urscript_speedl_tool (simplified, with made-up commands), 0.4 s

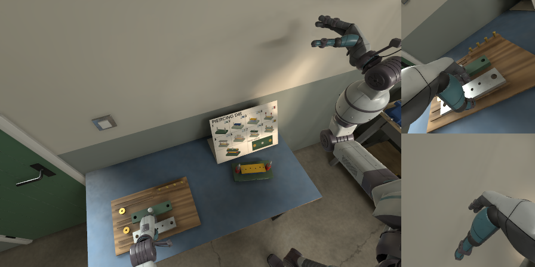R 411 414 701, -91 0 41, 41 -6 91, 119, tips 21 -14 152, 30 130 154, 6 130 155. L -262 1102 161, 0 100 -1, 36 -1 -93, 44, tips 21 -26 153, 34 -90 155, 9 -90 155. Base. Camera 1156, -2 83 55, 100 3 0

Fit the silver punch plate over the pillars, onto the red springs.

right: speedl(in_tool([0.000, 0.000, 0.000, 0.00, 0.00, 0.00]), a=5)
right: rq_move(0)
right: set_thumb([0.000, 0.000, 0.000])
right: set_index([0.000, 0.000, 0.000])
right: set_middle([0.000, 0.000, 0.000])
left: speedl(in_tool([0.136, -0.027, -0.069, 0.00, 0.00, 0.07]), a=5)
left: rq_move(193)
left: set_thumb([0.000, 0.000, 0.000])
left: set_index([0.000, 0.000, 0.000])
left: set_middle([0.000, 0.000, 0.000])
set_base([0.000, 0.000, 0.000])
